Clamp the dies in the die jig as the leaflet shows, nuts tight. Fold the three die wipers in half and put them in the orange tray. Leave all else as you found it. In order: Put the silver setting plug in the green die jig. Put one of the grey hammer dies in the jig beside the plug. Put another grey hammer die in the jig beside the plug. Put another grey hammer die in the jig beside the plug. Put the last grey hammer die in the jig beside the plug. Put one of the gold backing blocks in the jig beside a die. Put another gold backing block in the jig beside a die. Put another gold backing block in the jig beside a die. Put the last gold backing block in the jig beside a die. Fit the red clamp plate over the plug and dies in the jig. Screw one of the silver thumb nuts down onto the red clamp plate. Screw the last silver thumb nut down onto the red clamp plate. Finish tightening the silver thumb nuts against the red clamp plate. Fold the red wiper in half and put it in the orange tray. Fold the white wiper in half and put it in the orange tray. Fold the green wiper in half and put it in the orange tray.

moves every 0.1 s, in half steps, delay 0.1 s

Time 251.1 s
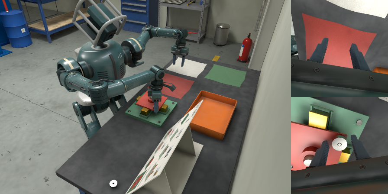C536 R513688481499600499499499400055e450634442 L558681591496600492587499450050e506640646

hold
hold
hold
R500500500500484500472
R500502500500470500500
R500500500500476500500
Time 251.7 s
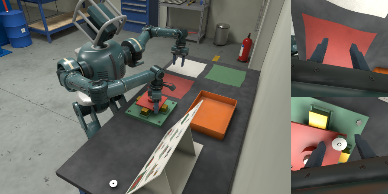C536 R513688481499600499503499400062e450634442 L558681591496600492587499450050e506640646

R500500500
hold
hold
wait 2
R500500500500500500460
hold
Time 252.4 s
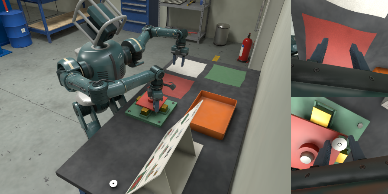C536 R513688481499600499513499401040e450635442 L558681591496600492587499450050e506640646

hold
hold
hold
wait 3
R500500500499460502500
R498500499500422503500
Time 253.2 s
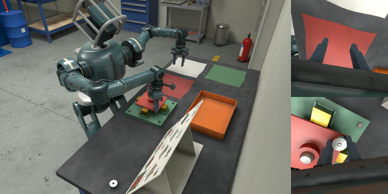C536 R513688481499600499516499401030e450635442 L558681591496600492587499450050e506640646

R498500499500404503500
R498500499502404501500
R500500500502404501500
R498500499500404503500
R498500499500404503500
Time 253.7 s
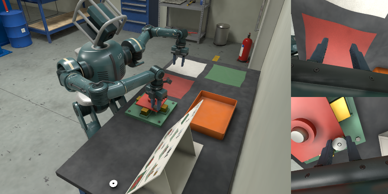C536 R513688481499600499580500440029e450636442 L558681591496600492587499450050e506640646

R498500499500402503500
R498500499499402504500
R498500499499404504500
R498500499499404504500
R500500497499404504500
